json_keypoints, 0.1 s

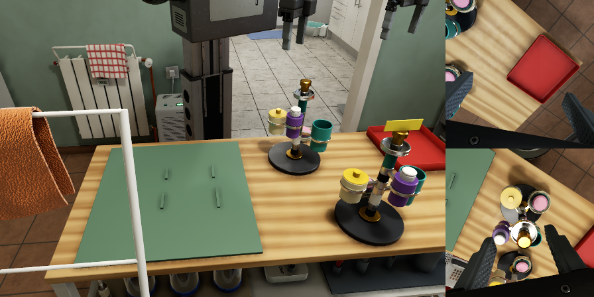R 441 -12 375, 1 0 -100, -32 95 0, 60. L 561 265 394, 0 0 -100, 0 100 0, 110. Base. Camera 1111 -619 647, -71 40 -58, 50 87 0
{"right": {"points": [439.9, -12.0, 495.5, 453.4, -49.7, 375.5, 428.0, 26.3, 375.5]}, "left": {"points": [560.6, 264.7, 514.0, 560.6, 329.6, 394.0, 560.7, 199.6, 394.1]}, "base": [0.0, 0.0, 0.000]}

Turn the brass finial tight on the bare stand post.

{"right": {"points": [437.5, -14.8, 495.3, 449.6, -52.9, 375.3, 424.1, 23.0, 375.4]}, "left": {"points": [562.6, 264.1, 513.2, 562.4, 329.1, 393.2, 562.5, 199.1, 393.2]}}
